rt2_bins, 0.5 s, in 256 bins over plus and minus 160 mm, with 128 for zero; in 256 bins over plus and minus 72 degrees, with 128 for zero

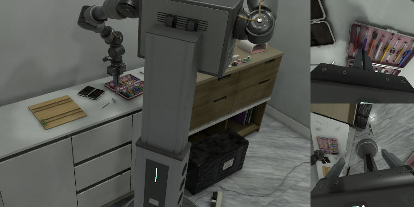R 456 14 1273, 0 0 -100, 0 -100 0, 110. L 380 510 805, 0 0 -100, 94 -35 0, 6. Base. Camera -1187 -377 1828, 78 31 -54, 41 -91 6

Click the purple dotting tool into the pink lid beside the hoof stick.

0 128 128 128 128 128 128 0 128 128 118 128 128 128 255 128 128 128
